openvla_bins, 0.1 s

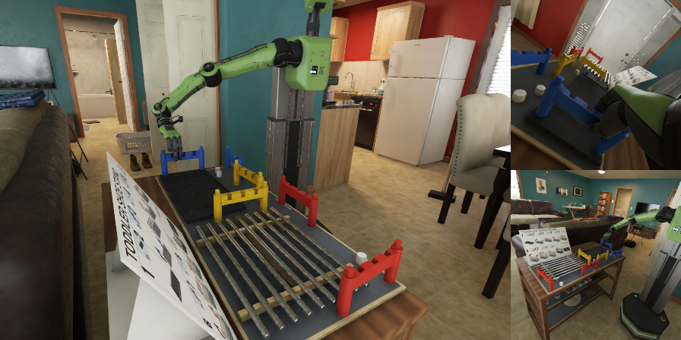R -330 -58 1126, 9 98 15, 52 9 -85, 12, tips 15 40 125, 21 68 127, 3 66 131, -10 40 66. Base. Camera 441, 3 -94 -34

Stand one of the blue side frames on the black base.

128 130 128 128 128 128 0 128 128 128 128 128 128 128 128 128 128 128 128 128 128 128
